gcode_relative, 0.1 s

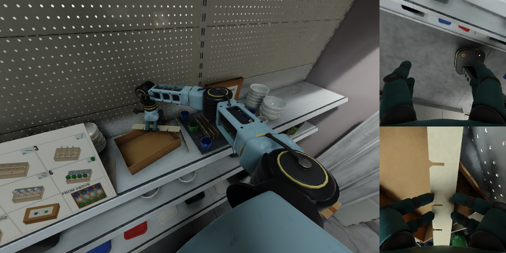R 599 -247 65, -1 0 -100, 69 -72 -1, 27, tips 18 -21 109, 19 23 109, -19 21 109, -19 -22 109. L 342 441 124, 0 0 -100, 0 -100 0, 112, tips 19 66 131, 19 -66 131, -19 -66 131, -19 66 131. Base. Head -42 43. Camera 115 -54 544, 54 -49 -69, -67 -74 0

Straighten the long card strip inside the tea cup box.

T1 G91 G1 X0.0 Y0.0 Z0.0 A0.1 B-0.2 C0.0 S12.9
T1 M100 (middle) 0.0 0.9 0.8
